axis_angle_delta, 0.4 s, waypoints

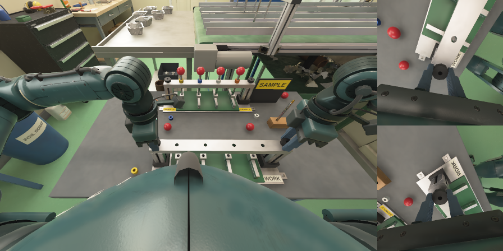R 302 -298 148, -1 0 -100, -94 33 1, 29. L 303 103 147, 0 0 -100, -98 -18 0, 29. Base. Head 0 52. Camera 105 0 478, 62 0 -78, 0 -100 0

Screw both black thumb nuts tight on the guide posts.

right position: 0.1 -0.1 0.0; rotation: 0.00 0.00 1.00 24.5; gripper: 4.0
left position: 0.0 0.0 0.0; rotation: 0.00 0.00 1.00 24.5; gripper: 4.0
base: 0.0 0.0 0.0
